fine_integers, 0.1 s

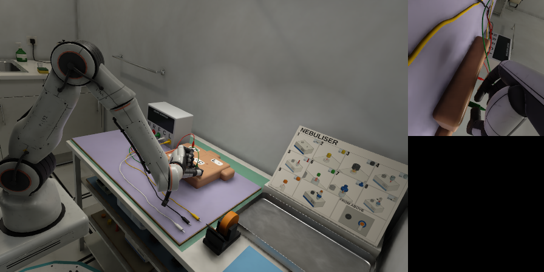R 626 -183 885, 93 -20 -31, 22 97 3, 4, tips 22 48 154, 25 84 157, 9 63 91, -14 60 81, -32 58 73. Base. Camera -98 -721 1424, 74 54 -39, 64 -75 16
62616,-18328,88459,2322,18738,-1210,423,2226,4821,15421,2543,8426,15713,895,6323,9070,-1391,6033,8056,-3172,5840,7333,0,0,0

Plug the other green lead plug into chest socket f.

62617,-18351,88456,2324,18732,-1212,865,2433,4465,15420,2492,8670,15718,896,6127,10148,-1393,5792,8747,-3071,5696,7925,15,12,3
